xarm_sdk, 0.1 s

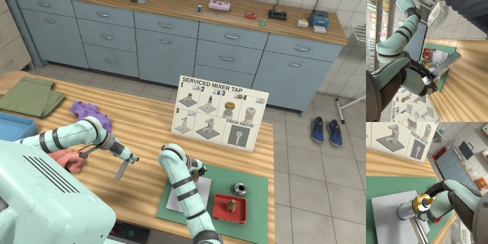R 476 -170 133, 0 0 -100, 54 -84 0, 43, tips 11 11 104, 18 67 106, 4 67 106. L 432 69 211, 41 -10 -91, 24 97 0, 21, tips 13 -20 104, 18 -53 106, 4 -54 105. Base. Camera -51 -203 1001, 67 11 -74, 23 -97 6
right.set_servo_cartesian([476.2, -169.8, 133.5, 180.0, -0.1, 32.7])
right.set_gripper_position(458)
right.move_thumb(10.8, 10.8, 104.4)
right.move_index(17.7, 66.8, 105.6)
right.move_middle(3.6, 66.9, 106.0)
left.set_servo_cartesian([432.3, 69.0, 211.2, -180.0, 24.8, 166.0])
left.set_gripper_position(217)
left.move_thumb(13.5, -20.3, 104.4)
left.move_index(18.1, -53.0, 105.7)
left.move_middle(4.1, -53.8, 105.2)
base.move(0.0, 0.0, 0.0)

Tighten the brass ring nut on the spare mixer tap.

right.set_servo_cartesian([476.3, -168.8, 133.7, 180.0, -0.1, 32.3])
right.set_gripper_position(472)
right.move_thumb(11.3, 10.6, 104.2)
right.move_index(17.7, 68.3, 105.5)
right.move_middle(3.7, 68.5, 106.0)
left.set_servo_cartesian([432.5, 69.2, 211.3, -179.9, 24.8, 166.0])
left.set_gripper_position(58)
left.move_thumb(15.5, -42.2, 97.5)
left.move_index(17.0, -37.9, 100.1)
left.move_middle(4.1, -48.6, 103.2)
base.move(0.1, 0.2, 0.0)
